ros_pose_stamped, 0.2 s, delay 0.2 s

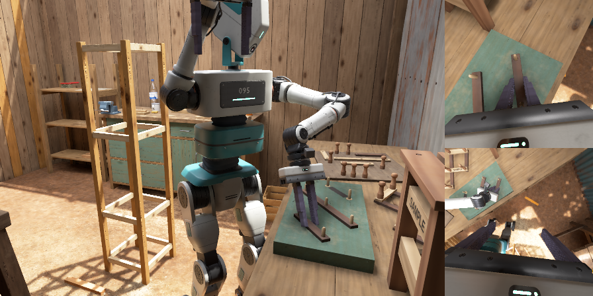R 405 -241 544, 0 0 -100, 0 -100 0, 128. L 549 -33 60, 41 -10 -91, -23 -97 0, 25. Base. Camera 1126 -659 515, -83 48 -27, 50 87 -1
right_pose: {position: {x: 0.4052, y: -0.2414, z: 0.5436}, orientation: {x: -1.000, y: 0.000, z: 0.000, w: 0.000}}
right_gripper: {position: 0.1280}
left_pose: {position: {x: 0.5490, y: -0.0331, z: 0.0595}, orientation: {x: 0.970, y: -0.114, z: 0.215, w: 0.025}}
left_gripper: {position: 0.0247}
base: {forward: 0.0000, left: 0.0000, turn_left: 0.000}

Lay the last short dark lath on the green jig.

right_pose: {position: {x: 0.4053, y: -0.2414, z: 0.5436}, orientation: {x: -1.000, y: 0.000, z: 0.000, w: 0.000}}
left_pose: {position: {x: 0.5490, y: -0.0331, z: 0.0619}, orientation: {x: 0.970, y: -0.114, z: 0.215, w: 0.025}}
left_gripper: {position: 0.0397}
base: {forward: -0.0001, left: 0.0000, turn_left: 0.000}
